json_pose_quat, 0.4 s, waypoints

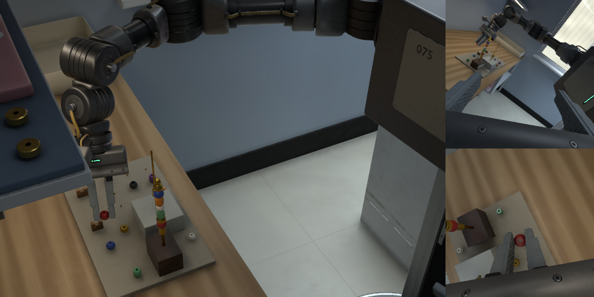R 656 -298 127, 16 43 -89, 94 -35 0, 17. L 352 246 335, 12 -99 -12, -93 -15 34, 110. Camera 915 523 972, -41 -65 -64, -84 54 0
{"right": {"position": [0.656, -0.298, 0.127], "rotation": [0.132, -0.798, -0.554, -0.195], "gripper": 0.017}, "left": {"position": [0.352, 0.246, 0.335], "rotation": [0.520, 0.636, -0.393, 0.414], "gripper": 0.110}}

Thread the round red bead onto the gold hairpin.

{"right": {"position": [0.641, -0.320, 0.194], "rotation": [0.102, -0.878, -0.417, -0.213], "gripper": 0.014}, "left": {"position": [0.351, 0.246, 0.335], "rotation": [0.519, 0.636, -0.392, 0.414]}}
